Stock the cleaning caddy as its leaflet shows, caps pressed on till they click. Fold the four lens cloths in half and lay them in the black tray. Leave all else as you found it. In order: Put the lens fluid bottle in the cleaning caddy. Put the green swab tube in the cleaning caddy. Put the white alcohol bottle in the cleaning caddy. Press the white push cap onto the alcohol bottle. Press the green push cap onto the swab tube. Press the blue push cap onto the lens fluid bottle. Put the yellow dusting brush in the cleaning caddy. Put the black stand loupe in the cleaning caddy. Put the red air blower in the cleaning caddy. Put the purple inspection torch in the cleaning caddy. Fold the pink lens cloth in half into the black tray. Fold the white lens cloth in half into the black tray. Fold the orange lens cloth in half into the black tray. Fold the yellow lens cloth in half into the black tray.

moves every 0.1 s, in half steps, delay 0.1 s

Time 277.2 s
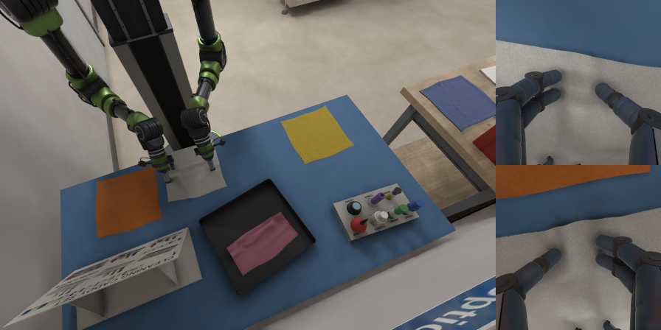C562 R412726361500600502478498597038t500472645i512527646m488527646e340670430 L453726374500600502536502407038t500528645i512473646m488473646e458670475

Rt500502500
Rt500506499i500495499m500495499 Lt500494499i500504499m500504499
Rt500509498i500493499m500493499 Lt500491498i500506499m500507499
hold
R498506506504500502500t500508498i500495499 Lt500492498
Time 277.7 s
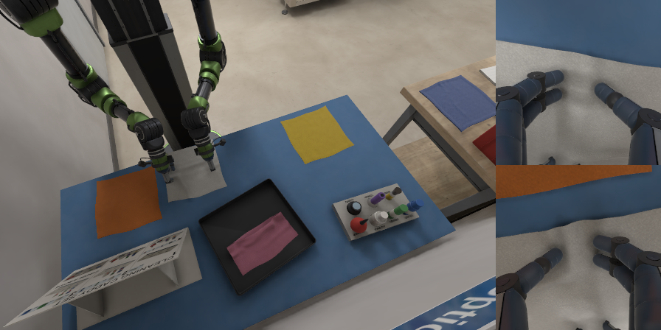C562 R412726361500600502478499597032t500474645i512523646m488523646e340670430 L454726374500600502536502407033t500526645i512477646m488476646e458670475

Rt500507499i500496499m500496499 Lt500494499i500504499m500505499
Rt500506499i500496499 L500506502502500502500t500495500m500505500
Ri500496499m500497499 Lt500496500i500503500m500504500
Rt500505500 Li500503500m500505500
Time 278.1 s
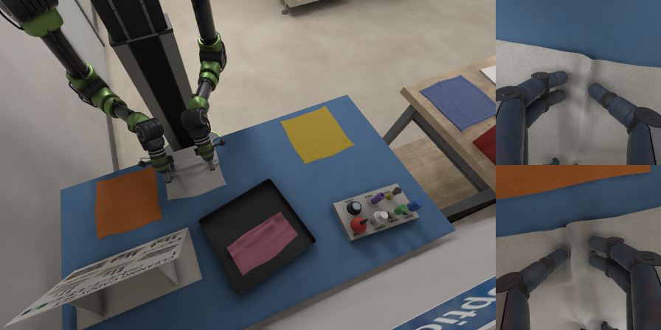C562 R412726361499600502478497597020t500481643i512518645m488517645e340670430 L453726374499600503536503407022t500519643i512481645m488478645e458671475

Rt500505499i500497500m500498500 L500506502502500500500t500496499i500503500m500506499
Rm500498500 Lt500496499
R498504502504500500500t500505499i500498500m500498500 Li500503500m500506499
Ri500498500m500498500 Lt500497500m500506499
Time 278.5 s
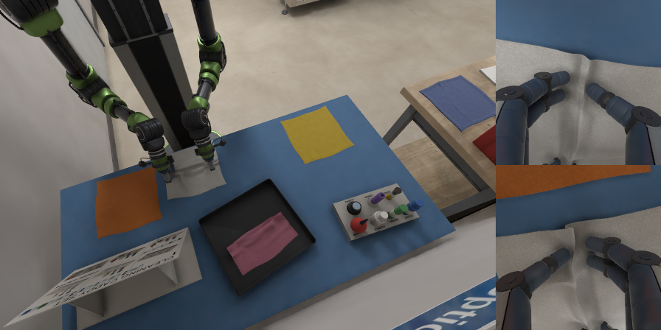C562 R412726361499600503478497597015t500483643i512515645m488515645e340670430 L453726374498600504536504407018t500516643i512483645m488479645e458671474

Ri500498500m500498500 Lm500506499
Rt500503500i500498500m500498500 L500504502502500500500t500498500i500504499m500505499
R500502504t500504500i500498500m500498500 L500504502t500498499
R500502504502500502500 Lt500498500i500505499m500503500
